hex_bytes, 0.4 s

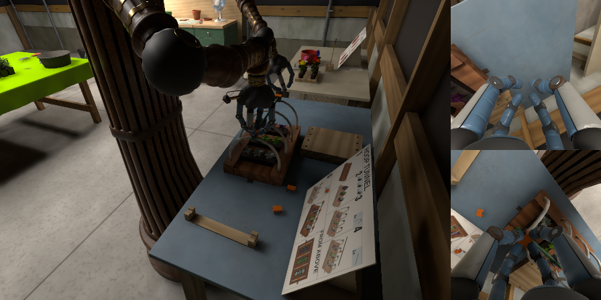R 91 483 796, 0 100 0, 40 0 92, 17, tips 0 -19 177, 22 0 178, 0 18 176, -22 -1 178. L 292 510 1273, 41 91 5, 2 -6 100, 26, tips 0 23 179, 23 0 179, 0 -23 179, -23 0 179. Base. Camera 1510, -2 58 81, 100 4 0

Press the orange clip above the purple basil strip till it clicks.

80B7FC808800800800E5680078583391A80E89B80687F83E6E281089D800800800800800800DD5800800800800800800800800800800800800800800800
